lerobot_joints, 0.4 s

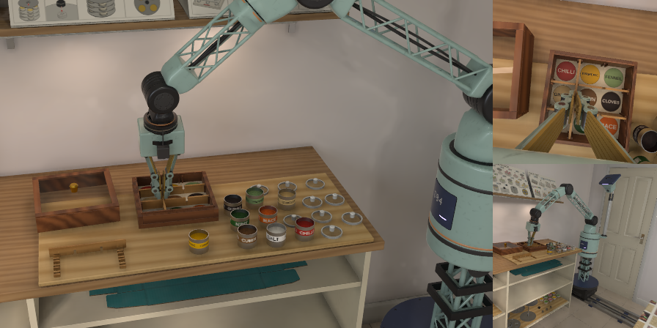R joints 5 55 76 -13 49 97, 966 -134 55, -1 -17 -98, -100 4 0, 4. Torso joints 158. Camera 1190 1565 1066, -24 -85 -47, -97 26 2
{"j1.pos": 4.6, "j2.pos": 55.4, "j3.pos": 76.4, "j4.pos": -13.4, "j5.pos": 48.5, "j6.pos": 96.5, "grip.pos": 2, "t1.pos": 158.2}

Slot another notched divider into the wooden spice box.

{"j1.pos": 4.6, "j2.pos": 55.4, "j3.pos": 76.4, "j4.pos": -13.4, "j5.pos": 48.5, "j6.pos": 96.6, "grip.pos": 8, "t1.pos": 158.2}
